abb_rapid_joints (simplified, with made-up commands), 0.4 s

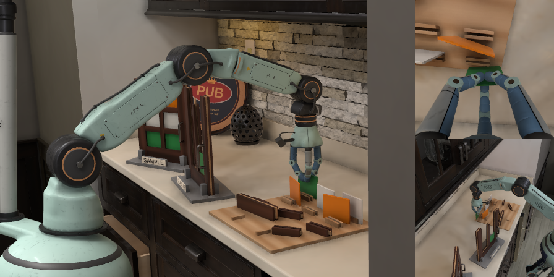R joints 27 45 60 4 68 -69, 558 -292 68, -1 0 -100, 76 65 0, 3, tips 0 -9 146, 8 3 146, -9 5 148. Torso joints 282. Base. Camera -1045 -1320 615, 74 64 -22, 65 -76 -5
MoveAbsJ [27.4,45.2,60.4,3.6,68.2,-69.2], v10, fine, tool0;
g_MoveTo 2.6;
Set_thumb [0.0,-9.0,146.4];
Set_index [7.6,3.0,146.4];
Set_middle [-9.4,5.1,147.7];
Set_torso [282.1];
Set_base [0.0,0.0,0.0];

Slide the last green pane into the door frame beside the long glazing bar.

MoveAbsJ [27.5,44.0,58.5,3.6,71.3,-69.1], v80, fine, tool0;
g_MoveTo 0.0;
Set_thumb [0.0,-6.6,145.4];
Set_index [1.9,2.6,143.7];
Set_middle [-1.4,0.7,143.5];
Set_base [-0.1,0.1,0.0];
